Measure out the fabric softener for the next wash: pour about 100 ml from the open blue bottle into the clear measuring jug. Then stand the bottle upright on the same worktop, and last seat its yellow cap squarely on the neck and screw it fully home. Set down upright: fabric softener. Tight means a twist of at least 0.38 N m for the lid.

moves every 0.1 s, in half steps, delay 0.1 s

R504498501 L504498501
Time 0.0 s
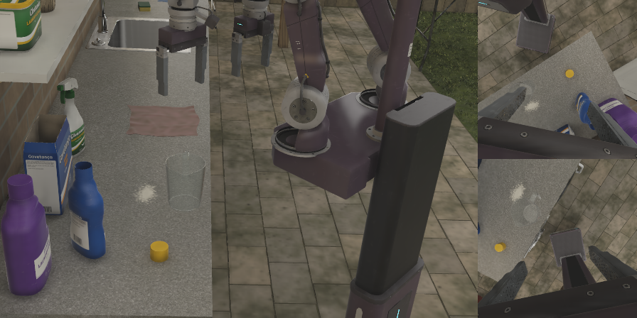C530 R517666670500600500568500574110e580592670 L473660616500600500432500426110e535586604

R504504501 L502502500
R502514500e500516500 L502514502e500516500
R502528500e500532500 L504528503e500532500
R502542502e500542500 L504542503e502542500
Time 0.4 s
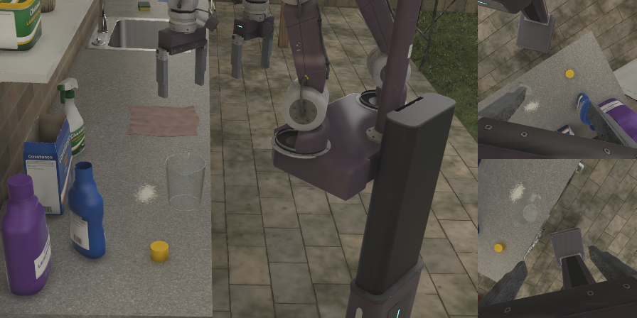C530 R517669670500600500568500574110e580593670 L473662616500600500432500426110e535587604

R502552502e500542500 L502552500e500542500
R504550501e500542500 L502550500e500542500
R504542501e502542500 L504542501e500542500
R504538501e502542500 L504536503e502542500
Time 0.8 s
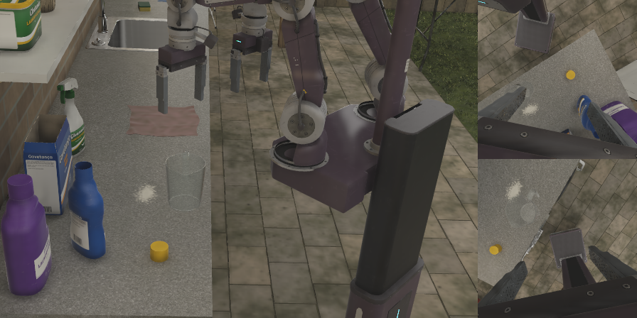C530 R517679670500600500568500574110e580602670 L473672616500600500432500426110e535596604

R504542501e500542500 L504540501e500542500
R502542500e500542500 L502540500e500542500
R502540502e500542500 L502540500e500542500
R502538502e500542500 L502538502e500542500
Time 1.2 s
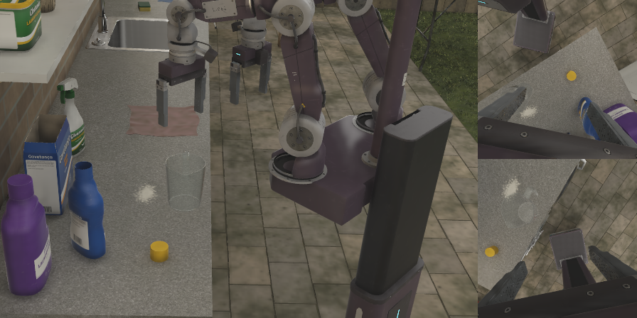C530 R517688670500600500568500574110e580611670 L473681616500600500432500426110e535605604

R502540500e500542500 L504540503e502542500
R504536501e502542500 L504536501e502542500
R504526501e502538500 L504524501e502540500
hold
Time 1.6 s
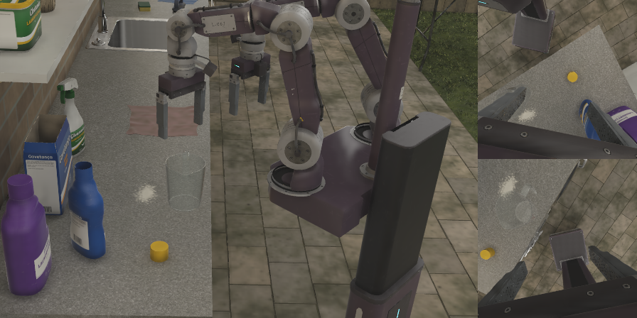C530 R517696670500600500568500574110e580620670 L473689616500600500432500426110e535614604

hold
hold
hold
L502500500
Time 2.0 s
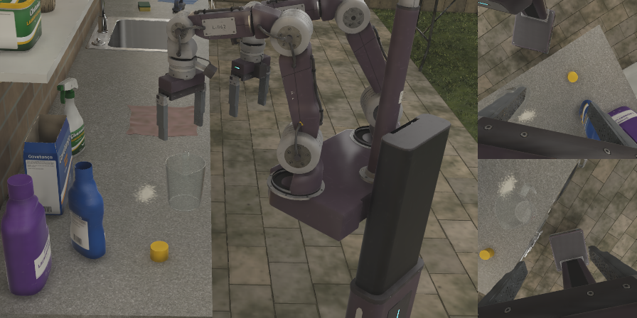C530 R517696670500600500568500574110e580622670 L473689616500600500432500426110e536616604

hold
R499504504499496504500 L498504502496504499500
R493510509499488508500 L492512501492510501500
R485516516498480514500 L484522499486516500500
R481522519497474520500 L478532501482522499500
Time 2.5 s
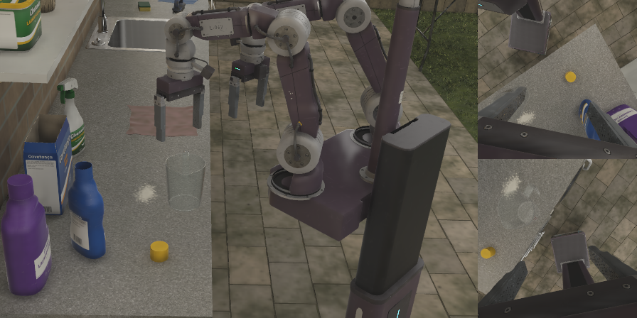C530 R515698671497600499563503577110e581622670 L472691616500600496429497430110e534617604

R478526521497470522500 L472538500478526501500
R476528523496468524500 L470540499478526501500
R476528523496468524500 L470540499478528501500
R477526521496468524500 L468538499476528500500
